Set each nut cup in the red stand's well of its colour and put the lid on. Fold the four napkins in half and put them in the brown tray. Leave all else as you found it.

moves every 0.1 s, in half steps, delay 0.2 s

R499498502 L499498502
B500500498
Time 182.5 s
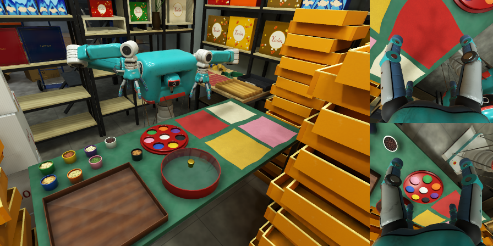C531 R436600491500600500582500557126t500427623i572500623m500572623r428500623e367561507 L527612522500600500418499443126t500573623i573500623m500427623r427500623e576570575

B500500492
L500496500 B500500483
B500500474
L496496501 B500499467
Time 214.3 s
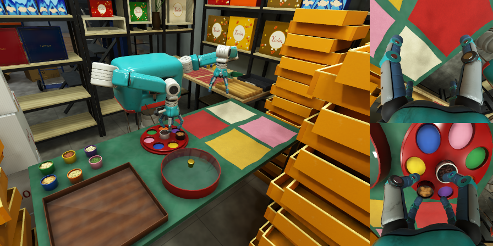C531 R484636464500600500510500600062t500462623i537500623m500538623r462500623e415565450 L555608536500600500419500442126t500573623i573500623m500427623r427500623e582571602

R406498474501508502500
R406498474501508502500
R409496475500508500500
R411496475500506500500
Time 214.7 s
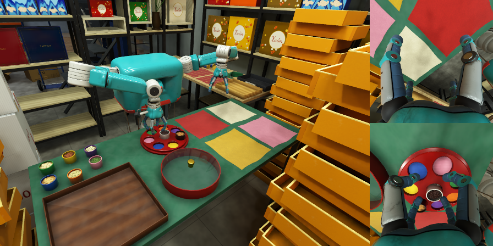C531 R464636458500600500515500599062t500462623i537500623m500538623r462500623e395564447 L555608536500600500419500442126t500573623i573500623m500427623r427500623e582571602

R408498473500506500500e410498521
R408498473500508500500
R409496475500508500500
R409498475501508502500
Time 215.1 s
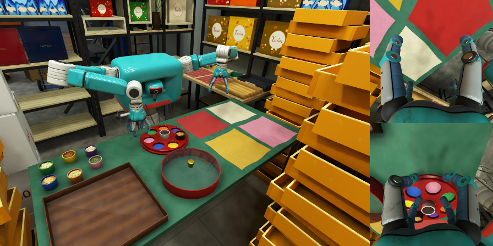C531 R445636452500600500520500598062t500462623i537500623m500538623r462500623e374564449 L555608536500600500419500442126t500573623i573500623m500427623r427500623e582571602

R408498473501508502500
R408498473500508500500
R408498473500506500500
R410496473500506500500
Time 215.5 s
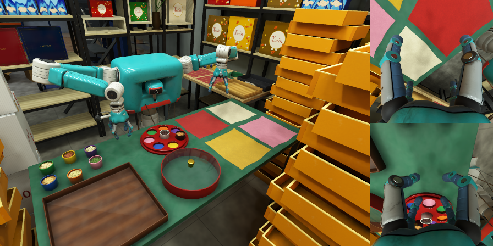C531 R425636447500600500526500596062t500462623i537500623m500538623r462500623e355566457 L555608536500600500419500442126t500573623i573500623m500427623r427500623e582571602

R410498473500508500500
R413498474500508500500
R427504478500506500500
R445512483500504500500
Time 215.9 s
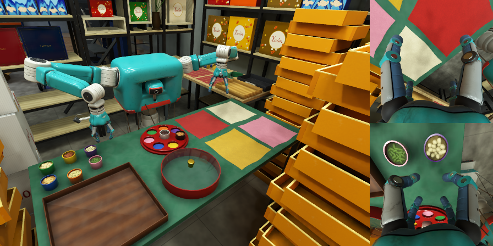C531 R405636441500600500532500595062t500462623i537500623m500538623r462500623e339568469 L555608536500600500419500442126t500573623i573500623m500427623r427500623e582571602

R467518489
R484518496
R496510501
hold
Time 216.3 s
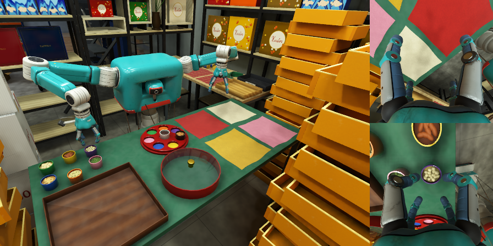C531 R392638437500600500535500594062t500462623i537500623m500538623r462500623e333569475 L555608536500600500419500442126t500573623i573500623m500427623r427500623e582571602

hold
hold
R498502501t500494500i507500500m500506500r494500500
R498506499
R495514497
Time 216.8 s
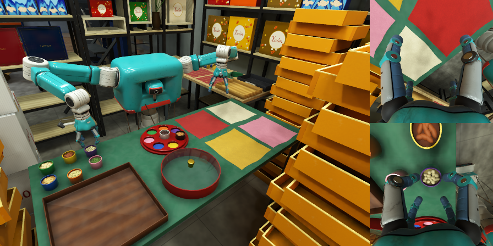C531 R392640437500600500535500594062t500462623i537500623m500538623r462500623e333569475 L555608536500600500419500442126t500573623i573500623m500427623r427500623e582571602

R495518497
R495522497
R496524499
R498526501
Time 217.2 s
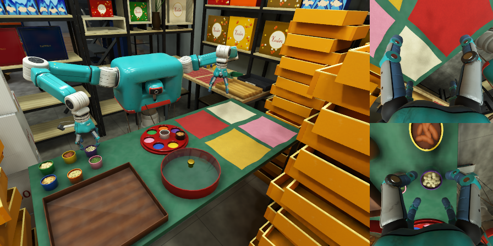C531 R391643436500600500535500594073t500457623i543500623m500543623r457500623e333570475 L555608536500600500419500442126t500573623i573500623m500427623r427500623e582571602

R498524501
R500520500
R500516500
R499510502
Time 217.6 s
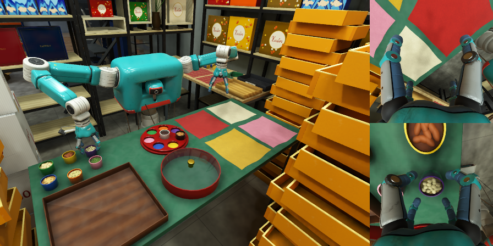C531 R391649436500600500534500594073t500456623i544500623m500543623r457500623e334570474 L555608536500600500419500442126t500573623i573500623m500427623r427500623e582571602

R499504502
hold
R500500500
hold
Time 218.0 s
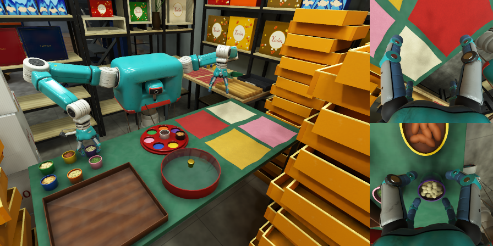C531 R390652436500600500535500594073t500456623i544500623m500543623r457500623e335571473 L555608536500600500419500442126t500573623i573500623m500427623r427500623e582571602

hold
Rt500504500i496500500m500496500r504500500
Rt500505500i495500500m500495500r505500500
Rt500505500i495500500m500495500
Rt500505500i495500500m500495500r505500500
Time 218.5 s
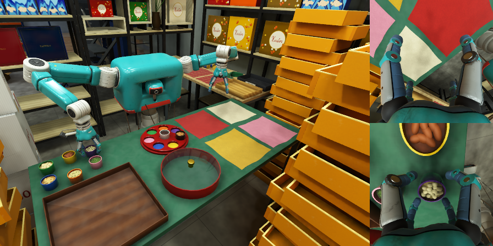C531 R391652436500600500535500594072t500457623i543500623m500543623r457500623e335571472 L555608536500600500419500442126t500573623i573500623m500427623r427500623e582571602

Rt500505500i495500500m500495500r505500500
Rt500505500i495500500m500495500r505500500
Rt500505500i495500500m500495500r504500500
Rt500505500i496500500m500495500r504500500
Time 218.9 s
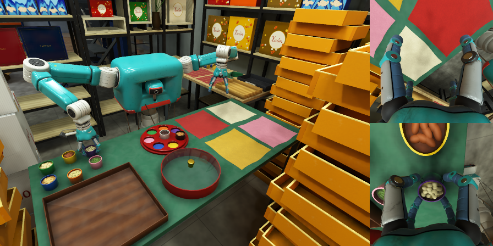C531 R391652436500600500534500594059t500464623i537500623m500537623r463500623e335571472 L555608536500600500419500442126t500573623i573500623m500427623r427500623e582571602

Rt500505500i495500500m500495500r504500500
Rt500501500m500499500r504500500
Rt500503499i498500500m500496499r502500500
Rt500506498i493500498m500491497r507500498
Rt500510496i488500496m500486495r512500496
Rt500511497i486500496m500485496r513500496
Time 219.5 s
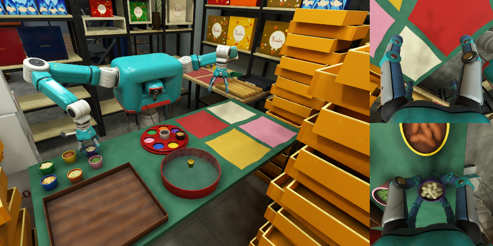C531 R391652436500600500534500594050t500469623i532500623m500533623r468500623e335571472 L555608536500600500419500442126t500573623i573500623m500427623r427500623e582571602

Rt500510497i487500496
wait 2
R498486501
R498472501
R501458502
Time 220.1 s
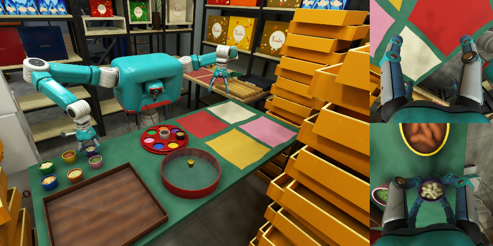C531 R391652436500600500534500594048t500470623i531500623m500532623r469500623e335571472 L555608536500600500419500442126t500573623i573500623m500427623r427500623e582571602

R501444502
R508434506
R520434511
R542456521
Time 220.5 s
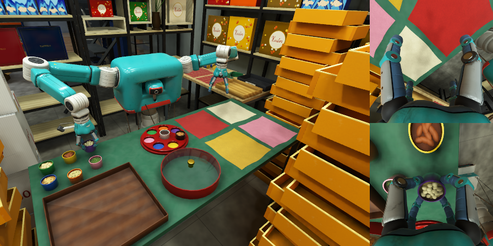C531 R391643436500600500535500594048t500470623i531500623m500532623r469500623e333570475 L555608536500600500419500442126t500573623i573500623m500427623r427500623e582571602

R560480532500498500500
R568494538501496502500
R570498537500496500500e544492458
R569498536500496500500e548486458
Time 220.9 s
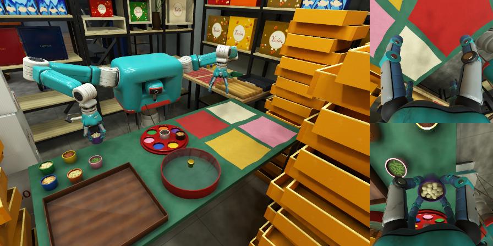C531 R401635441500600500534500594048t500470623i531500623m500532623r469500623e336569473 L555608536500600500419500442126t500573623i573500623m500427623r427500623e582571602

R569496536
R570496537500498500500
R570496537500496500500
R570498537
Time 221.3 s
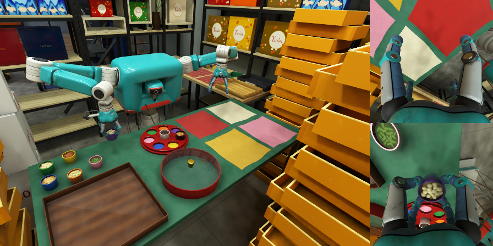C531 R416635449500600500532500595048t500470623i531500623m500532623r469500623e346566463 L555608536500600500419500442126t500573623i573500623m500427623r427500623e582572602

R569498536500498500500
R567496536500496500500
R567496536e575486473
R569496536499498498500
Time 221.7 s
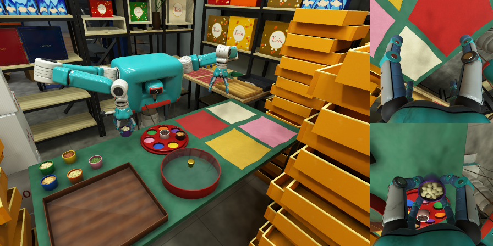C531 R432635456499600500529500596048t500470623i531500623m500532623r469500623e360565455 L555608536500600500419500442126t500573623i573500623m500427623r427500623e582571602

R569498536500498500500
R569498536500496500500
R569496536
R569496536500498500500
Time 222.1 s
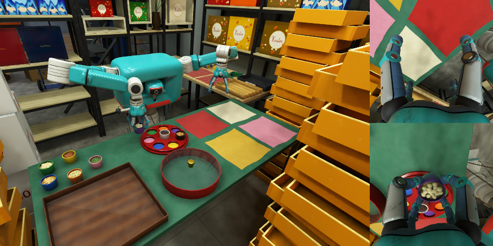C531 R447635464499600500527500596048t500470623i531500623m500532623r469500623e377562449 L555608536500600500419500442126t500573623i573500623m500427623r427500623e582571602

R569496536500496500500
R570498537e583494504
R569498536499496498500e581492511
R569496536
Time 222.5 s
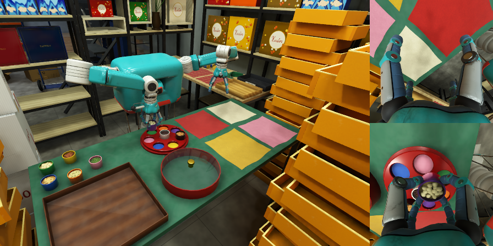C531 R463635472499600500525500597048t500470623i531500623m500532623r469500623e396562448 L555608536500600500419500442126t500573623i573500623m500427623r427500623e582571602

R569496536500498500500
R569496536500496500500
R569498536
R565502535499498498500
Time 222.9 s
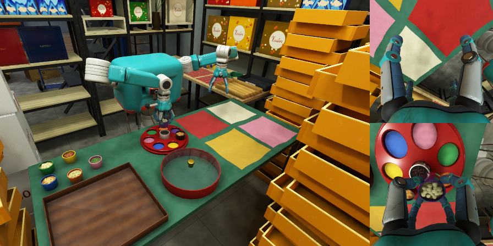C531 R478635479499600500523500597048t500470623i531500623m500532623r469500623e413561451 L555608536500600500419500442126t500573623i573500623m500427623r427500623e582571602

R557508529498498499500
R535520519
R513532509
R501528502
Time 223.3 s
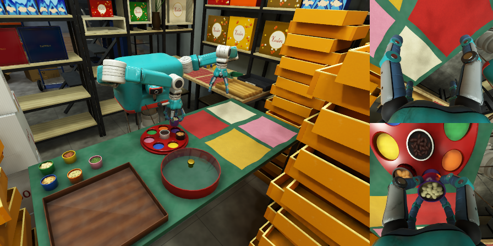C531 R492637486500600500521500598048t500470623i531500623m500532623r469500623e428563456 L555608536500600500419500442126t500573623i573500623m500427623r427500623e582571602

R498516501
R499506502
hold
R498498501
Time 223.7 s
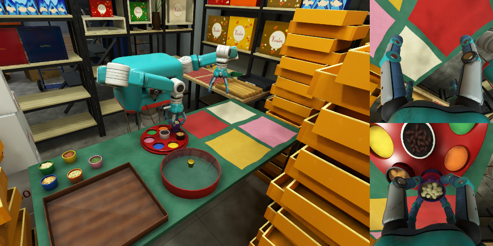C531 R492643486500600500521500598048t500470623i531500623m500532623r469500623e431567456 L555608536500600500419500442126t500573623i573500623m500427623r427500623e582571602

hold
hold
R498502501
R499510502
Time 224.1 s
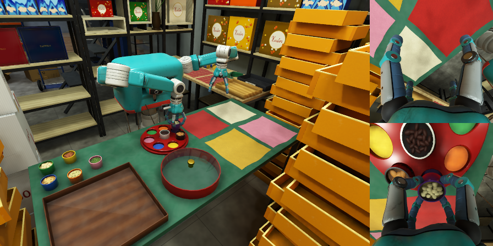C531 R492643486500600500521500598048t500470623i531500623m500532623r469500623e431567456 L555608536500600500419500442126t500573623i573500623m500427623r427500623e582571602

R499516502
R499516502
R498516501
R500516500
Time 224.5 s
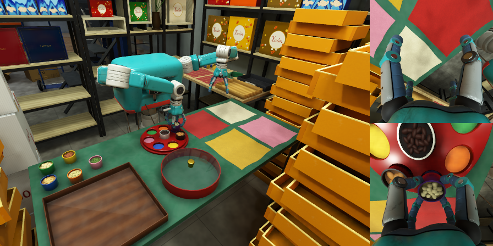C531 R492646487500600500521500598048t500470623i531500623m500532623r469500623e431568456 L555608536500600500419500442126t500573623i573500623m500427623r427500623e582571602

R500512500
R501508502
R499502502
hold
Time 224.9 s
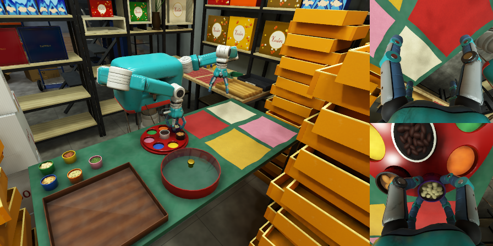C531 R492650486500600500521500598048t500470623i531500623m500532623r469500623e432570456 L555608536500600500419500442126t500573623i573500623m500427623r427500623e582571602

hold
Rt500507498i490500498m500489497r509500498
Rt500502499i497500499m500496499r503500499
Rt500499500i501500500m500501500r499500500
Rt500498500i502500500m500502500r498500500
Rt500497500i503500500m500503500r497500500
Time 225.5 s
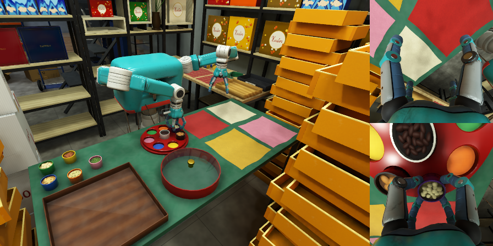C531 R492650487500600500521500598050t500469623i532500623m500532623r468500623e432571455 L555608536500600500419500442126t500573623i573500623m500427623r427500623e582571602

Rt500496500i504500500m500504500r496500500
Rt500495500r496500500
Rt500497500
hold
Ri501500500
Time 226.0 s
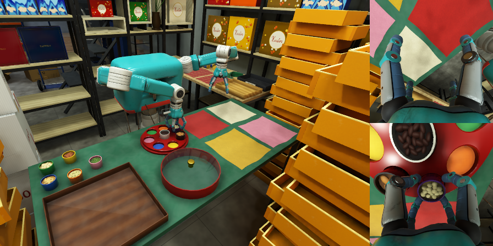C531 R492650487500600500521500598059t500464623i536500623m500536623r464500623e432571455 L555608536500600500419500442126t500573623i573500623m500427623r427500623e582571602

hold
hold
R500482500
R498462501
R493440498
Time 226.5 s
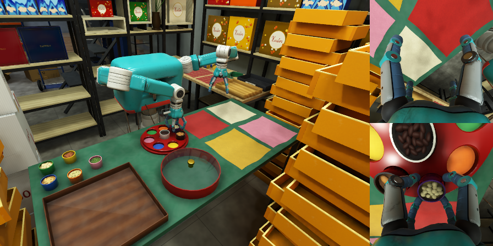C531 R492650487500600500521500598061t500463623i537500623m500537623r463500623e432571456 L555608536500600500419500442126t500573623i573500623m500427623r427500623e582571602

R482430489
R460446470
R437472452
R424490443502502499500
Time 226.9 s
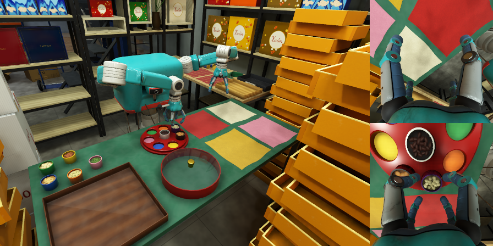C531 R490638484500600499521500598061t500463623i537500623m500537623r463500623e428565455 L555608536500600500419500442126t500573623i573500623m500427623r427500623e582571602

R422496442
R424498443e413496482
R424498443
R424496443
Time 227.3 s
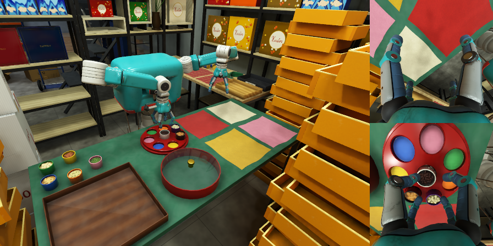C531 R474636472501600500522500598061t500463623i537500623m500537623r463500623e410563449 L555608536500600500419500442126t500573623i573500623m500427623r427500623e582571602

R424498441501502502500
R424498441
R424498443500502500500
R424496443
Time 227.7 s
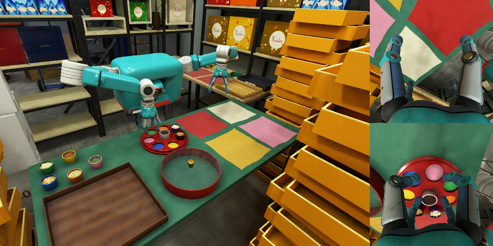C531 R457636459500600500523500597061t500463623i537500623m500537623r463500623e391563447 L555608536500600500419500442126t500573623i573500623m500427623r427500623e582571602

R424498443
R426498443e431500521
R426498441500502500500e436500523
R426496441
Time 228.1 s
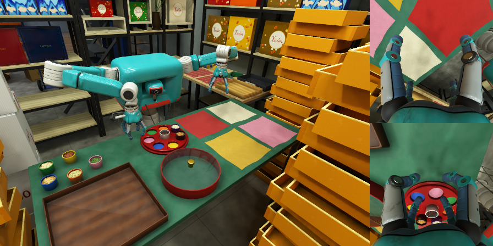C531 R441636447500600500523500597061t500463623i537500623m500537623r463500623e372565449 L555608536500600500419500442126t500573623i573500623m500427623r427500623e582571602

R424498443
R426496441
R426496441500502500500
R426498441
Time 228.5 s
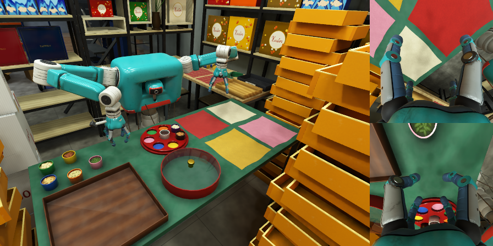C531 R424636434500600500524500597061t500463623i537500623m500537623r463500623e359566455 L555608536500600500419500442126t500573623i573500623m500427623r427500623e582571602

R427498445
R437504452
R454512464498502501500
R473516479
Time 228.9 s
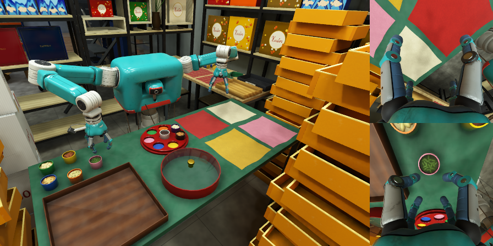C531 R409636421500600501525499597061t500463623i537500623m500537623r463500623e350568459 L555608536500600500419500442126t500573623i573500623m500427623r427500623e582571602

R487516491
R498510499
hold
hold
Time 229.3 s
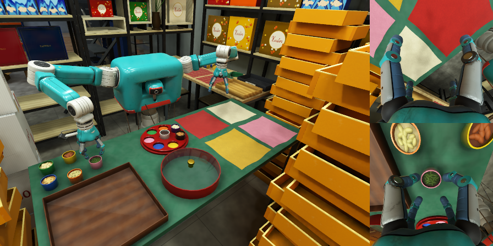C531 R403640417500600500526500597061t500463623i537500623m500537623r463500623e348570460 L555608536500600500419500442126t500573623i573500623m500427623r427500623e582571602

hold
R498502501t500494500i506500500m500506500r494500500
R500508500
R500514500t500495500
R500520500i503500500m500503500
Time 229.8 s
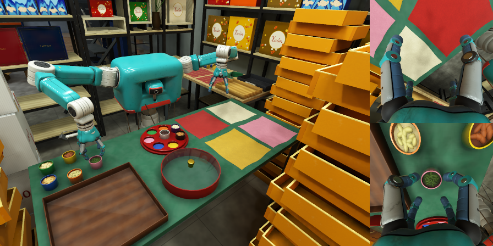C531 R403641417500600500526500597066t500460623i540500623m500540623r460500623e348570460 L555608536500600500419500442126t500573623i573500623m500427623r427500623e582571602

R498522501
R498524501
R500524500
R501522502
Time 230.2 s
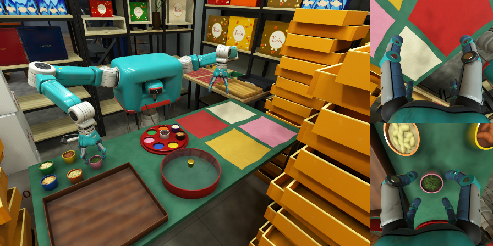C531 R403645417500600500526500597073t500457623i543500623m500543623r457500623e349571459 L555608536500600500419500442126t500573623i573500623m500427623r427500623e582571602

R501520502
R499516502
R498510501
R500504500
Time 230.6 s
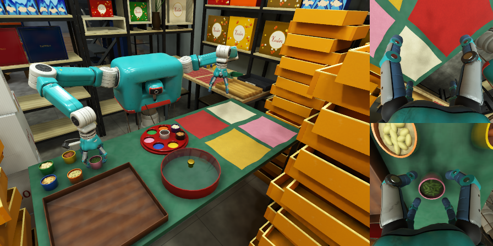C531 R404651417499600500526500597073t500457623i544500623m500544623r457500623e350572458 L555608536500600500419500442126t500573623i573500623m500427623r427500623e582571602

hold
R498498501
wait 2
Rt500504500i496500500m500496500r504500500
Rt500505500i495500500m500495500r505500500
